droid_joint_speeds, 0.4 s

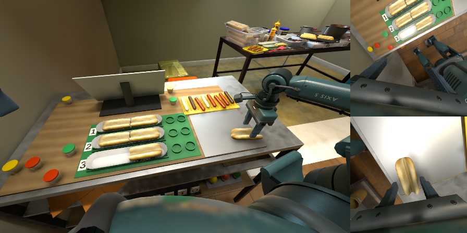R joints 105 99 -112 119 -95 85 -45, 309 -449 66, 0 0 -100, 91 -41 0, 58. L joints 125 38 -82 104 -54 110 21, 350 140 374, 0 -1 -100, -80 -60 1, 110. Torso joints 404. Base. Head -24 44. Camera 104 -33 476, 66 -29 -70, -41 -91 0

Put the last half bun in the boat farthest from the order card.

[-0.10, -0.05, -0.09, -0.03, -0.06, -0.17, -0.01, 0.47, 0.00, 0.00, 0.00, 0.00, 0.00, 0.00, 0.00, 0.00, 0.000, 0.000, 0.000, 0.000, 0.00, 0.00]
